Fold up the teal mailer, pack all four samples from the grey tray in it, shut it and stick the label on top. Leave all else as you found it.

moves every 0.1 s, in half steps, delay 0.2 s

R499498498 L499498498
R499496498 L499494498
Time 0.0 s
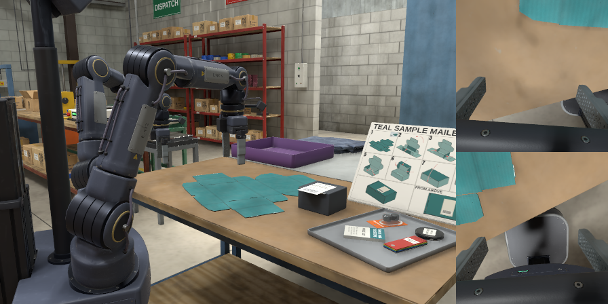C511 R503560530500600500535500406110e458495466 L433582632500600500535500406110e389494574

R499486496e500488500 L499486498e500488500
R499474496e500472500 L499472496e500472500
R499462498e500460500 L499460496e500460500
R497454499e500458500 L499452498e500458500
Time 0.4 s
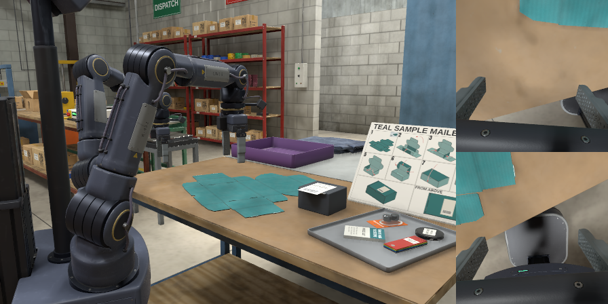C511 R503558530500600500535500406110e458494466 L434580632500600500535500406110e389494574

R499446498e500458500 L499446498e499456498
R499446496e500458500 L497446499e499456498
R499452496e500458500 L497452499e500458500
R497456499e500458500 L499456498e500458500
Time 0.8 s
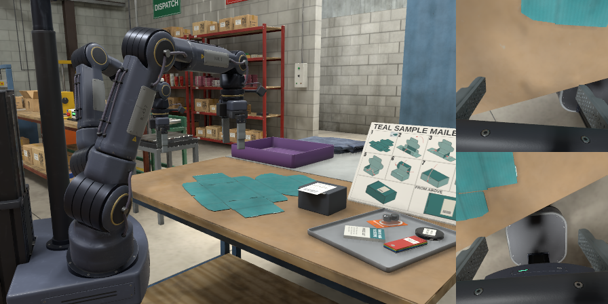C511 R503548530500600500535500406110e458485466 L434569632500600500534500406110e389485574

R499460498e501458502 L499460496e501458502
R499460496e500458500 L499460496e501458502
R499458496e500458500 L499456498e501458502
R499456496e500458500 L499454498e500458500
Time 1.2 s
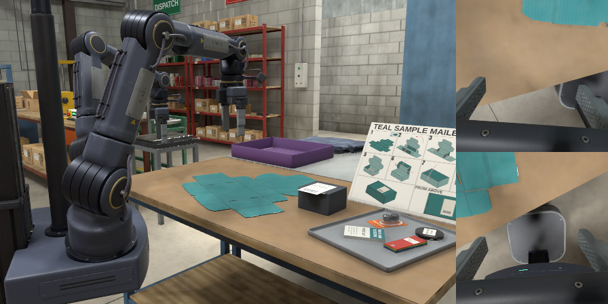C511 R503538530500600500535500406110e458474466 L433560632500600500535500406110e389474574

R499458498e500460500 L499458496e500458500
R497456499e500458500 L499456496e500458500
R499458496e500458500 L499456498e500458500
R499458496e500458500 L497456499e501458502
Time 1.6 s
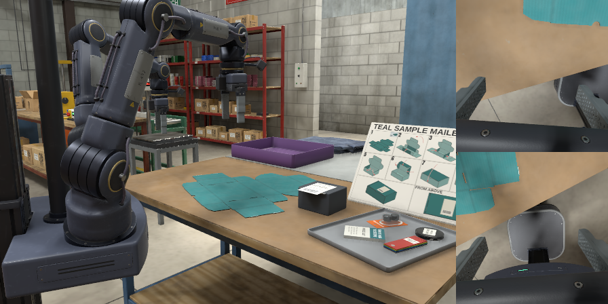C511 R503529530500600500535500406110e458465466 L434551632500600500535500406110e389465573

R499458496e500458500 L499458498e501458502
R499462498e501458502 L499462496e503458501
R499472498e501462502 L499472496e503462503
Le503478503
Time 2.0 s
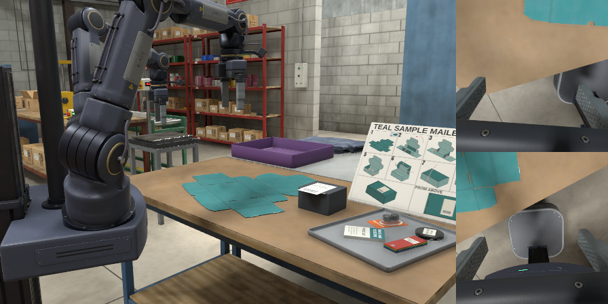C511 R503521530500600500535500406110e458456466 L433542632500600500535500406110e389456574

hold
R499498496
L499494498
hold
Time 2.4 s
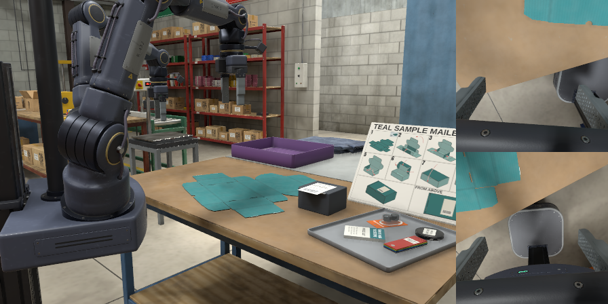C511 R503519530500600500535500406110e458453466 L433541632500600500535500406110e389453574

hold
B500504500
B500514501
B499527502
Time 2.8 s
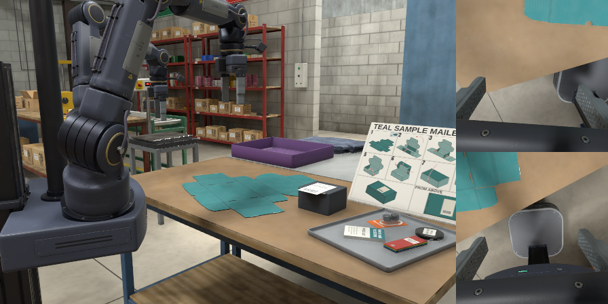C511 R503519530500600500535500406110e458453466 L433540632500600500535500406110e389453574

B498539502
B498549503
B498556504
B498562504
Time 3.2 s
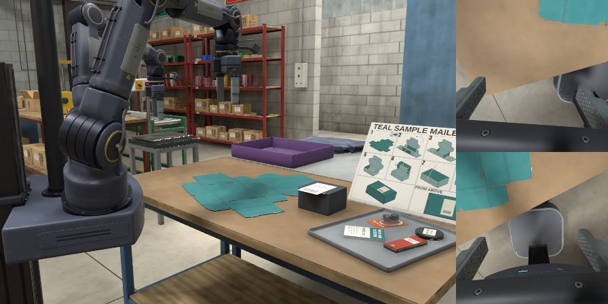C511 R498519542500600500535500406110e454453476 L428540644500600500535500406110e385453584

B498566504
B498564504
B498564504
B498558503
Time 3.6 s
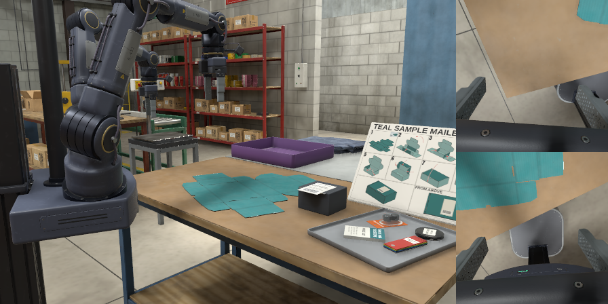C511 R488519568500600500536500407110e445453500 L416540669500600500536500407110e374453607

B499550503
B499542502
B499529502
B499517501
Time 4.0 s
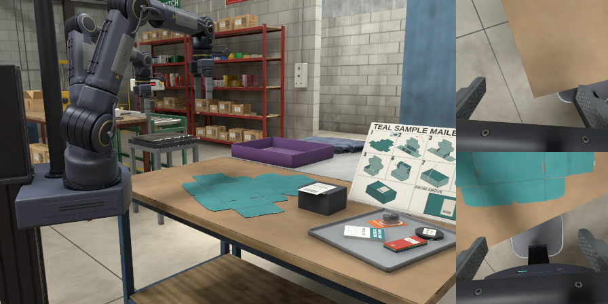C511 R478519591500600500537500407110e435453523 L405540691500600500537500407110e364453629

hold
hold
hold
hold
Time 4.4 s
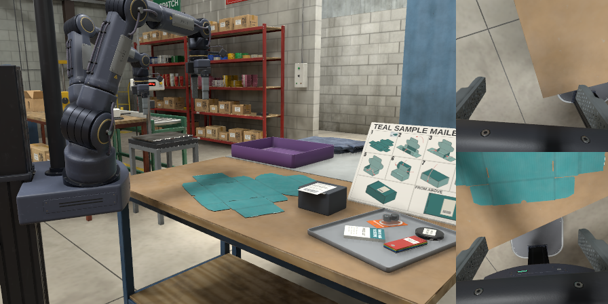C511 R475519596500600500537500407110e432453531 L403540696500600500537500407110e360453637

hold
hold
hold
R528528484501500497493 L538518489501500497493
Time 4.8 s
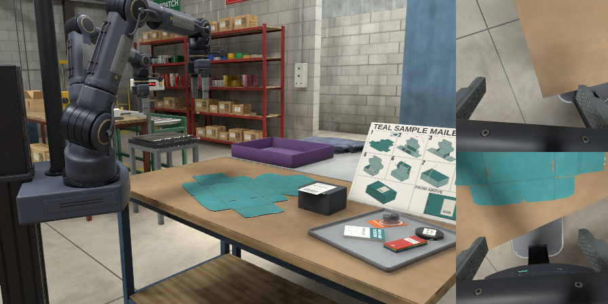C511 R475519596500600500537500407110e432453531 L403540697500600500537500407110e360453637

R555558470502500495487 L581538482502500495487
R571572462504500492500 L600548477504500492500
R570570463504500492484 L598548478504500492480
R568568463504500492500 L596546477503500490500
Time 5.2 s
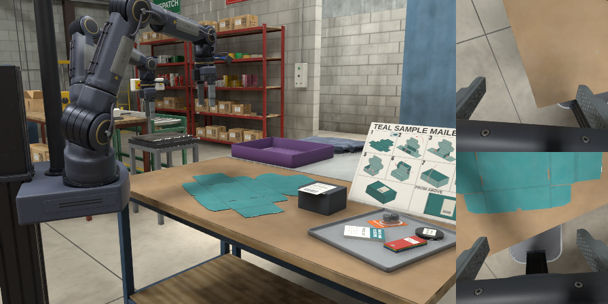C511 R483527593502600501537500407099e434454531 L414546695502600501537500407104e363454640

R566568464503500490493 L596546479503500490493
R568570463503500490500 L598546478504500492500
R566568466504500492493 L596546479504500492493
R568568465504500492500 L594546477503500490500
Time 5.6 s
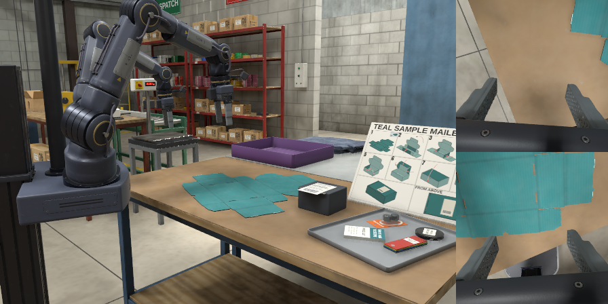C511 R498542586508600503538500407083e441457531 L435556691508600503537500407083e373458648

R570570463504500492493 L596546479503500490494
R568570463504500492500 L596546479504500492500
R568570465503500490494 L598546478506500492493
R568570465503500490500 L598546478506500492500
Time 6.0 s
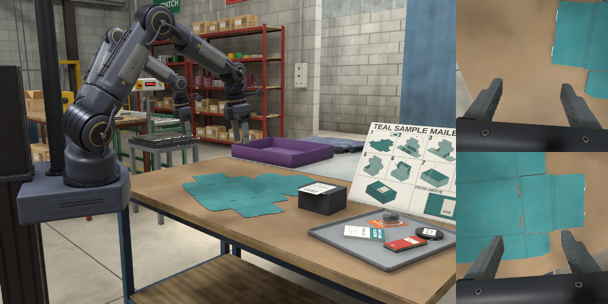C511 R515559578513599506538500407069e452464532 L458568686514599505537500407070e391466655

R568568463503500490493 L596546479503500490493
R568568463504500492500 L594546479503500490500
R566568466504500492493 L594546479504500492494
R566568466504500492500 L594544479504502492500
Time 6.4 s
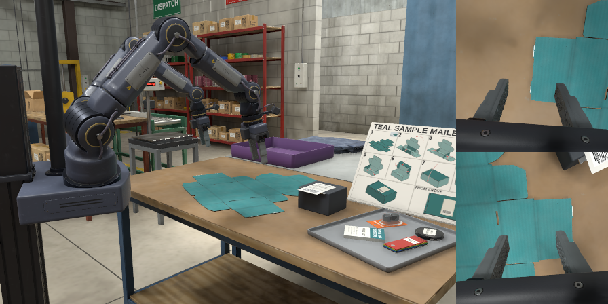C511 R528573572519598507538500407056e460470533 L477577683518598507537500407056e403473656

R561562468504500492500 L589542481504500492500
R537538478 L555526487502500493500
R512514492 L519508493
hold
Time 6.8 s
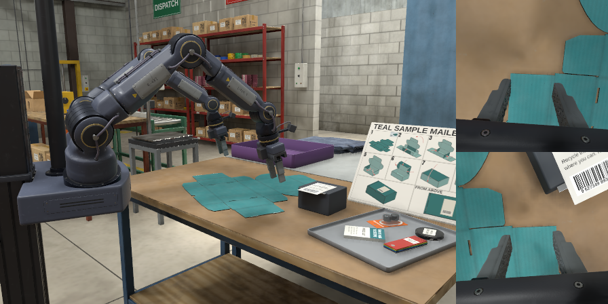C511 R542587565523597510538500407049e472483531 L497587679523597509537500407050e420486654

R496496501499502498500
R500498500
hold
hold
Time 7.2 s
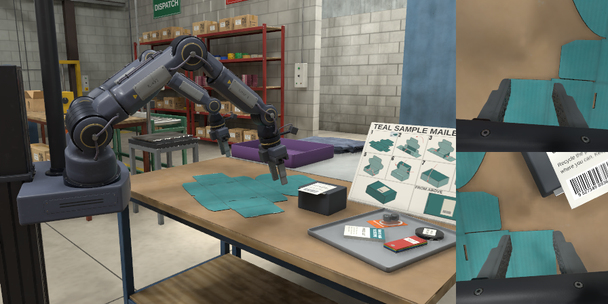C511 R542587565524597509537500407049e472483532 L497587679524597509537500407050e420486654

hold
R497496499 L497496499
R495496498
L497496499
R497498499
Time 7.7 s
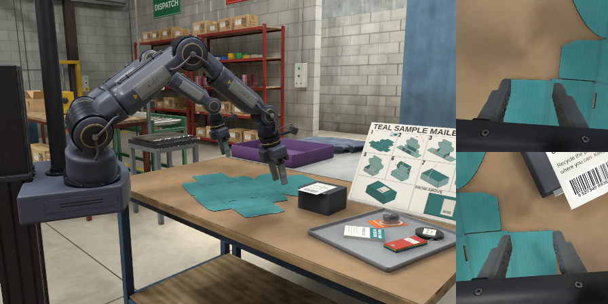C511 R542587565524597509537500407049e472483532 L497587679524597509537500407050e420486654

hold
hold
R505526502 L505526502
R513554508500498500500 L511554507
R516570509 L513570508
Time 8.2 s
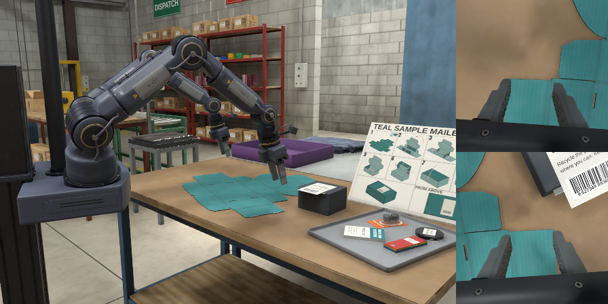C511 R542587565524597509537500407049e472484532 L497587679524597510537500407050e421487655

R516566509 L513566508
R511556507 L510558505502498499500
R508550504 L506552504
R503540503 L503540501
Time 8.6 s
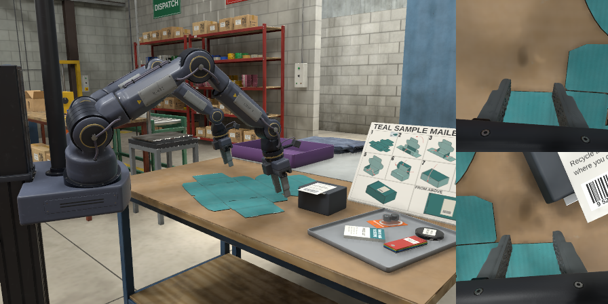C511 R546602567524597509538500407049e478495535 L500602681524597509537500407050e427498656

R500532500 L500530500
R499518498 L497516499
L497504499
hold
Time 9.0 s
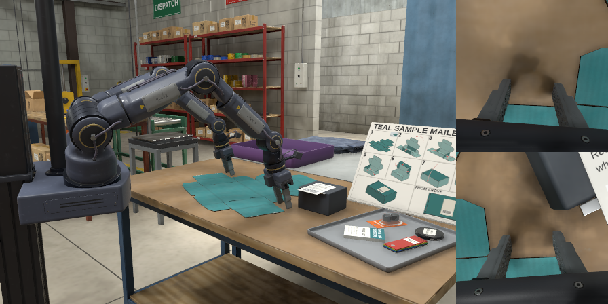C511 R547609568524597510538500407049e480500537 L501609681524597510538500407050e429502657

hold
R492502494 L492502496
R482498491 L482500491
R460498482 L458498483
R438498473 L436498474
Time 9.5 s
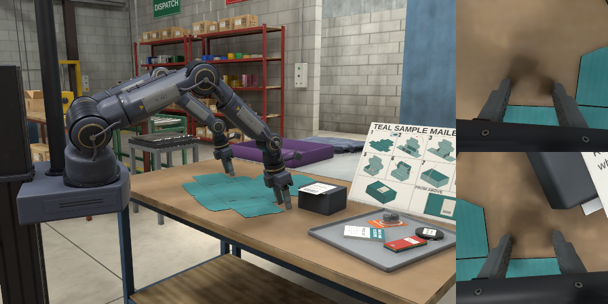C511 R546609568524597510538500407049e479499536 L501609681525596510538500407050e428501657

R426498471 L425498469
R427498473 L428498470
R431498473 L431498473
R431500472 L431500473
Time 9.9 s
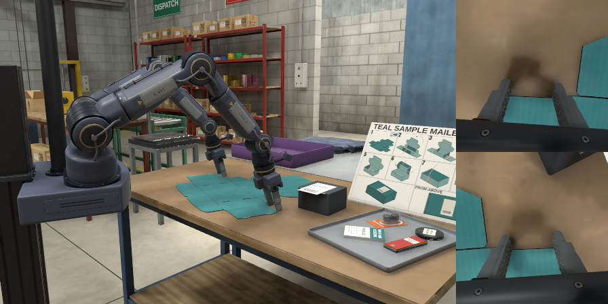C511 R536609564524596510538500407049e476492535 L490609677524596510538500407050e425494656

R433498473 L431498473
R436498474 L436498474
R459498485 L460498482
R485496495500498500503 L487496492500500500503
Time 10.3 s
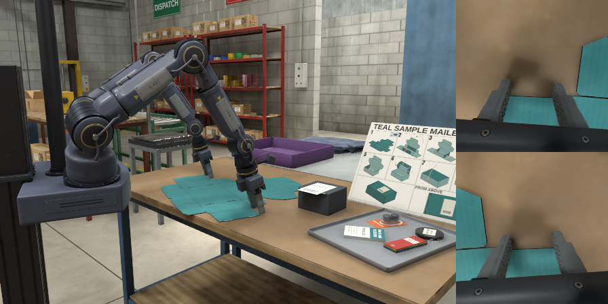C511 R522609558524597510538500407049e472485534 L476609671525596510538500408050e421486654

R494476502500494500503 L501474491499500503500
R489454506497490499507 L507454478498500505517
R472460510495480498500 L507460442496500508500
R458482513492470496506 L505484407496502512529e522486454
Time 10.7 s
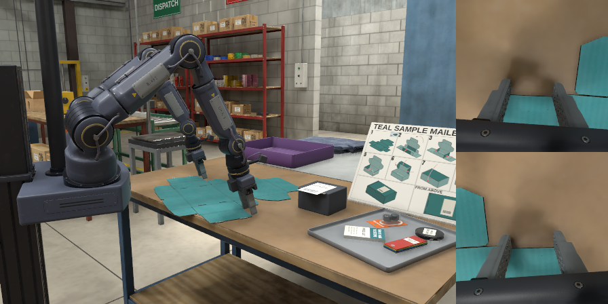C511 R516606556524596510540500408056e468479533 L471606668523597510538500408050e418481651

R452498513490464495500 L506498392495500517500
R448500516490464495505 L507500387493500517515
R448498514490464495500 L506498390493500515500
R448498514490464495505 L506498390493500515515
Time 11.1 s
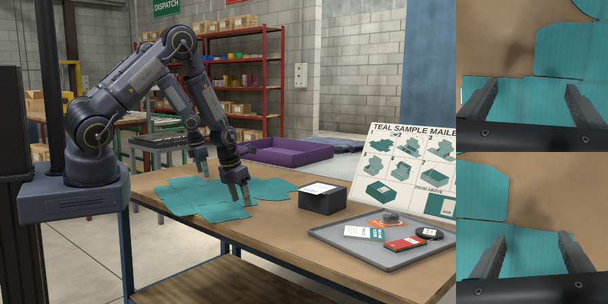C511 R509602559525596510557494418062e464475536 L473603652516599507538501407081e422478643

R448498514490464495500 L504500392495500515500
R448500516490464497506 L505506401495500515500
R448500516490466497500 L503522435
R448498516492466494505 L501536472497500503500
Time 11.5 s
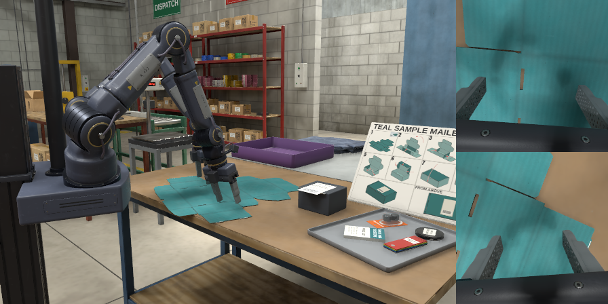C511 R497602562526596510578485439077e456472544 L475603626503600502538501407110e430479628

R446498515492464494500 L498540494
R446498515490464495505 L498532501
R448500514490464495500 L498516501
R448500516490464495506
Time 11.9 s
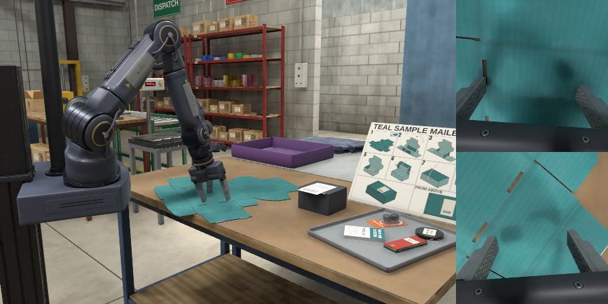C511 R486602565527596510590479462088e448471553 L475609620500600500538500407110e434484627

R450500515490464495500
R450498515490464495505
R448498516490464495500
R448498516490464495505
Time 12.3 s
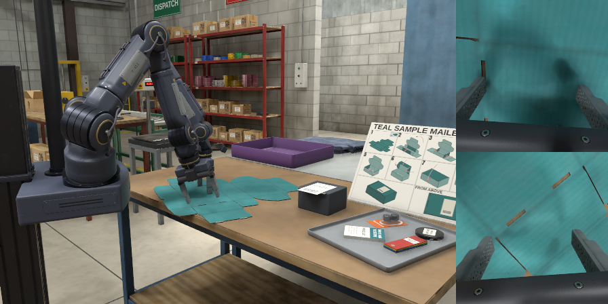C511 R475602568528596510596473489099e437471562 L475609620500600500538500407110e434484627

R447500517490464497500
R448500514492466496506
R448498514492464494500
R452498515492466494500
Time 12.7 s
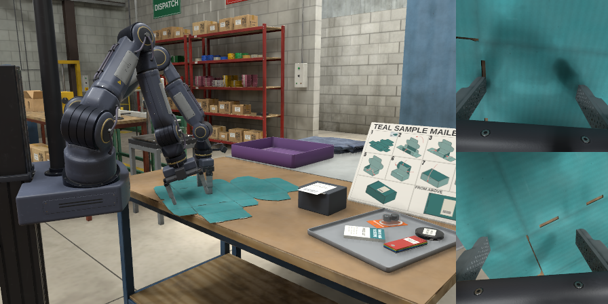C511 R466602572528595511595471513104e428471567 L475609620500600500538500407110e434484627

R469498509493478498500
hold
hold
hold
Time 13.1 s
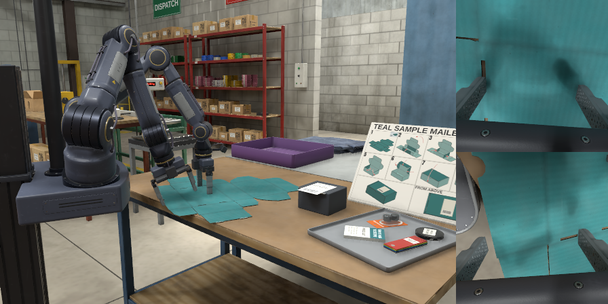C511 R456602574529595511588469536110e415472572 L475609620500600500538500407110e435484627

hold
hold
R500500500
R501500502
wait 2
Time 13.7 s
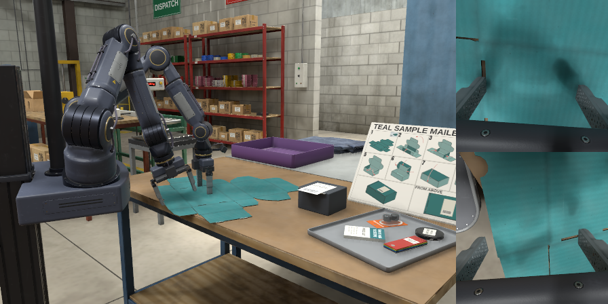C511 R456602574528595511588470536110e416472572 L475609620500600500538500407110e434484627

R499500498
hold
R499508498
R499520498502500499500
R499530498
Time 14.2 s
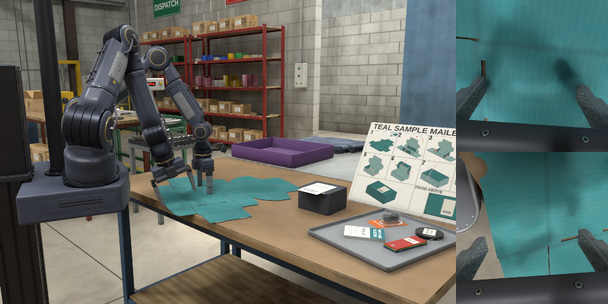C511 R456602574528595511588470536110e416472572 L475609620500600500538500407110e434484627

R499532498
R504524501
R514514504
R515496507
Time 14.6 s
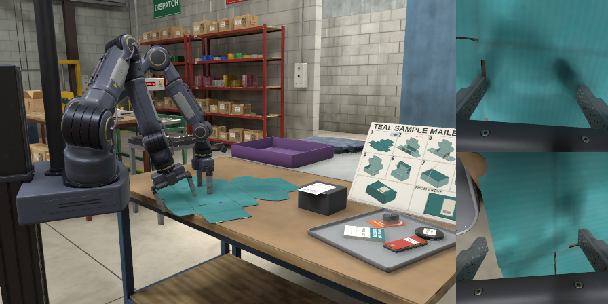C511 R456609574528595512588469536110e415479578 L475609620500600500538500407110e434484627

R510476505
R507464502
R509460501
R512462504
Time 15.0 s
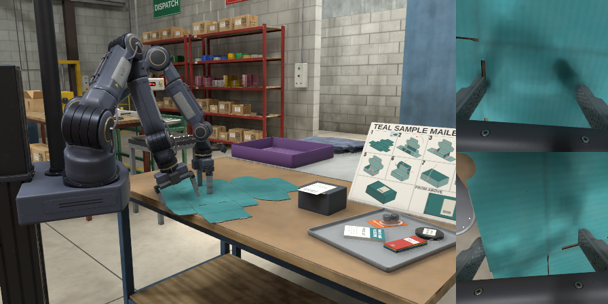C511 R459606575528595512588469536110e419476575 L475609620500600500538500407110e435484627

R515464507
R520466510501502502500
R524468513499502503500
R528470513499500504500
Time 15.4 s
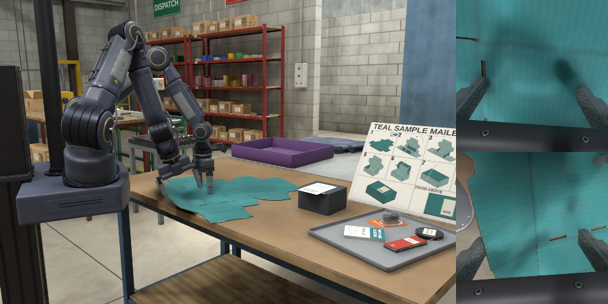C511 R461599576528595511588470536110e421469568 L475609620500600500539500408110e435484627

R531474515500500506500
R533480514499502509478
R533488514496502512500
R535496515495500517460
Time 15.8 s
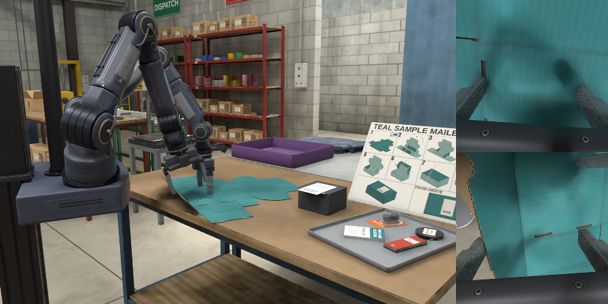C511 R466594578523597509590475537110e434463554 L475609620500600500539500408110e435484627

R535504515495500521460
R537512514494502519460
R537520514496500512468
R535526515498500505474
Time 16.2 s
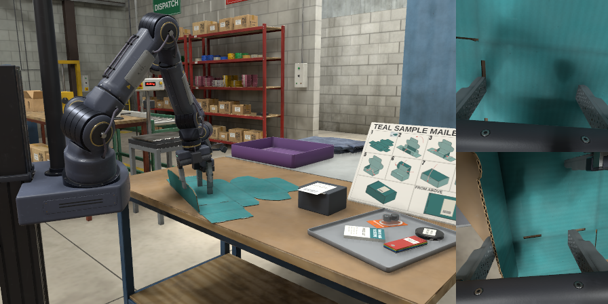C511 R473593581509599504592490537078e451467542 L475609620500600500539500408110e435484627

R533532514
R530536513
R524542508
R517538507
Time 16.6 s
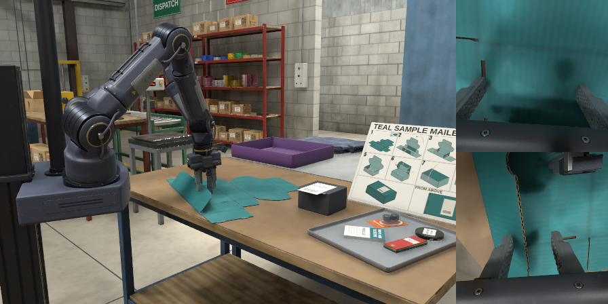C511 R480599584505600502593495537045e460474542 L475609620500600500539500408110e435484627

R512534504501500497497
hold
hold
R499510498
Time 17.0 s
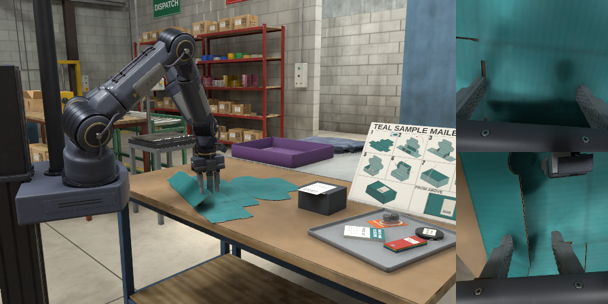C511 R482601585503600501593497538046e463478543 L475609620501600500539500408110e435484627

R482484491
R475474490
R483484493
hold
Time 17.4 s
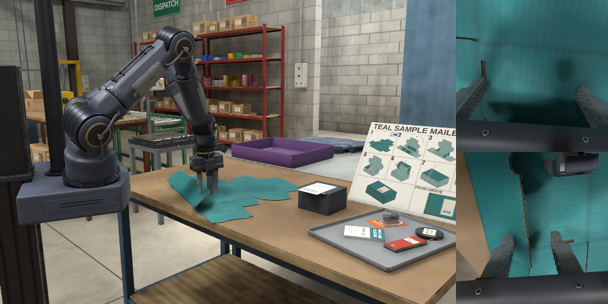C511 R480599584504600502593495538044e462477543 L475609620500600500539500408110e434484627

hold
R475486490
R450474479
R436478476
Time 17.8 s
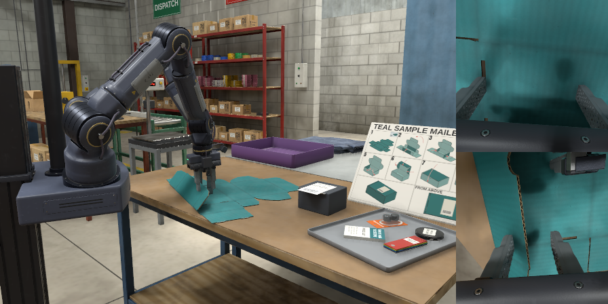C511 R477597583505600502593495538044e459473542 L475609620500600500539500408110e434484627

R434488477
R447478481
R464458483501502502496
R479450482503510508500
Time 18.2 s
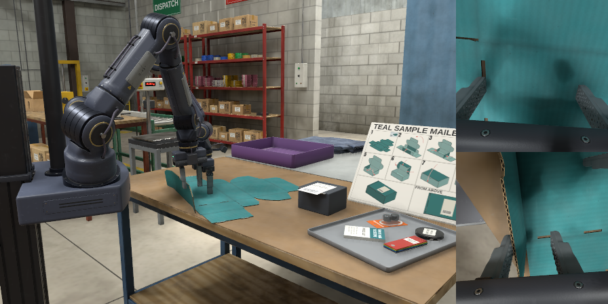C511 R465593578506600502592494538044e451466540 L475609620500600500539500408110e435484627

R486454477505520513491
R488474472506528517500
R489496470509532518486
R489506468509534518500
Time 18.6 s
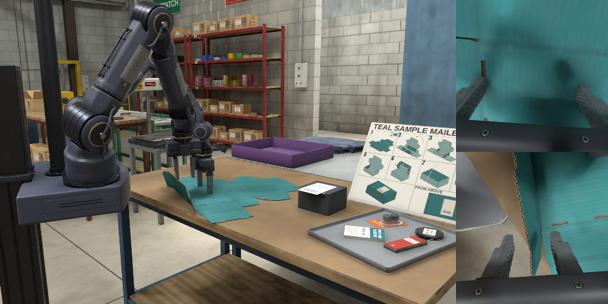C511 R462584574500600505596499528036e449461530 L475609620500600500539500408110e435484627

R487506469509532520495
R487506471509532520500
R489506468507532519495
R489506470507532519500
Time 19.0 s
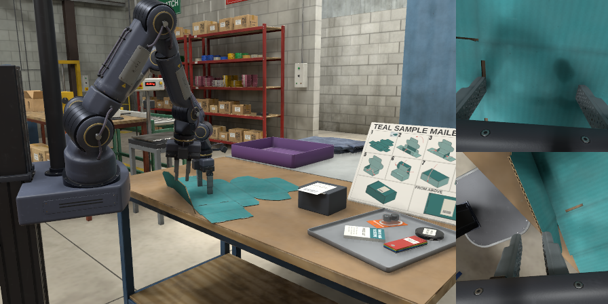C511 R459585566486598514599514502024e453462518 L475609620500600500539500408110e434484627

R489506470509534518494
R489506470509532518500
R490506472509532520497
R491508475509532518500
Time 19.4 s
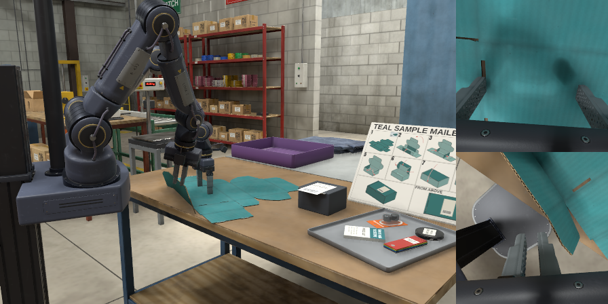C511 R457587560478595523594527479013e456464508 L475609620500600500539500408110e434484627

R494510477509534518500
R497514480509534518500
R498518484509532520497
R500520487507532521500
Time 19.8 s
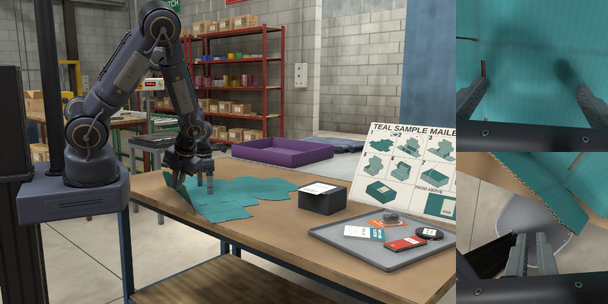C511 R456588555472590534583540462010e458467500 L475609620500600500539500408110e434484627

R501522491507532519500
R504526494509532518500
R506528498509532518495
R508530497509534518500
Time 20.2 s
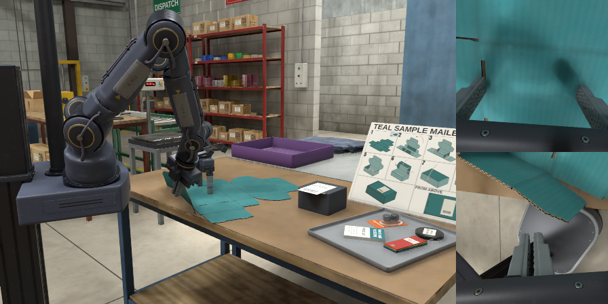C511 R457593553469583546566553447004e463474492 L475609620500600500539500408110e434484627

R508530499509534518500
R508532499509532518500
R510532503509530518500
R517532513507524513500
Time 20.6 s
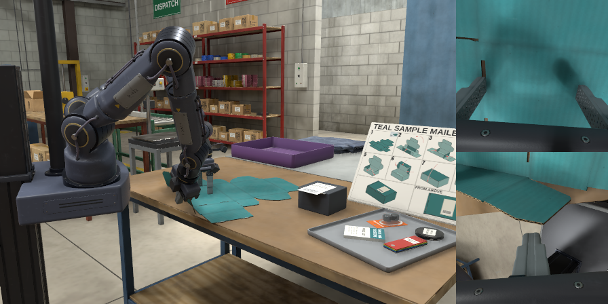C511 R459601552471575560540566436000e470488480 L475609620500600500539500408110e434484627

R523532524503516509500
R516520520501508504500
hold
hold
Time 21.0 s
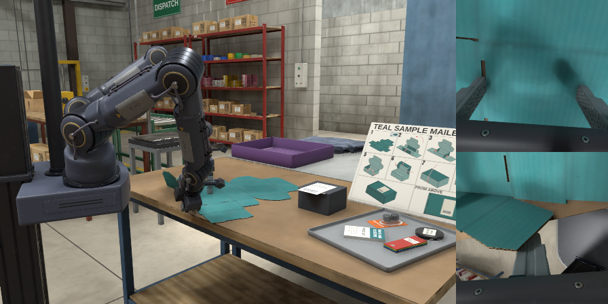C511 R463606556473571565527571434000e473497477 L475609620500600500539500408110e434484627

hold
R523498500
R545498501500498500500
R555496506
